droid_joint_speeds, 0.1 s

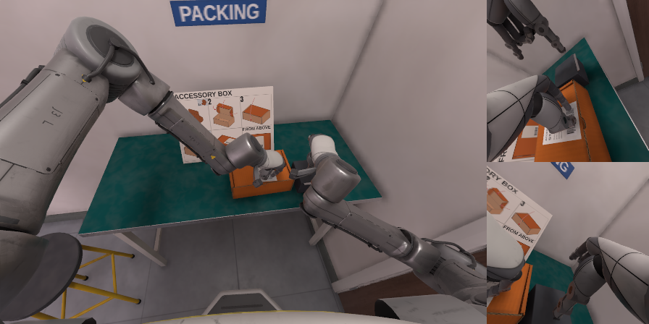R joints 15 42 -42 135 -20 -89 68, 550 -249 196, 45 -11 -89, 86 -20 46, 72, tips 9 -10 133, 17 110 135, 6 47 80, -11 43 71. L joints 99 21 -127 104 11 -26 95, 539 -121 97, 17 7 -98, -35 94 1, 3, tips 17 -39 134, 17 -70 136, 6 -46 80, -11 -44 71. Torso joints 800. Base. Head -3 50. Camera 130 -6 674, 64 -3 -77, -5 -100 0

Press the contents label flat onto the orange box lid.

[0.00, 0.00, 0.00, 0.00, 0.00, 0.00, 0.00, 0.30, 0.000, 0.000, 0.000, 0.000, 0.000, 0.000, 0.000, 0.000, 0.000, 0.000, 0.000, 0.000, -0.05, 0.04, 0.02, -0.20, 0.10, 0.18, -0.03, 1.00, 0.000, 0.000, 0.000, 0.004, 0.021, 0.000, 0.000, 0.000, 0.000, 0.000, 0.000, 0.000, 0.000, 0.000, 0.000, 0.00, 0.00, 0.00]
